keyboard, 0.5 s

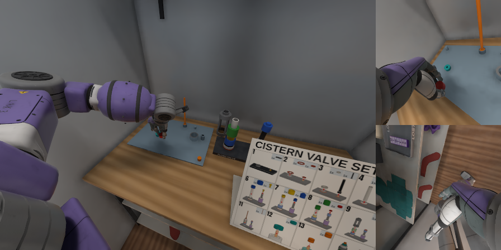R 121 663 -101, -75 12 65, 21 97 6, 96, tips 15 -12 123, 21 106 124, 4 106 125, -13 107 122. L -123 394 444, 1 100 0, 62 0 -79, 22, tips 16 -28 124, 24 -64 125, 6 -65 125, -10 -42 58. Base. Head 35 37. Camera 1339, 0 61 79, 100 0 0

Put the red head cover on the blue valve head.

L> r30 x15
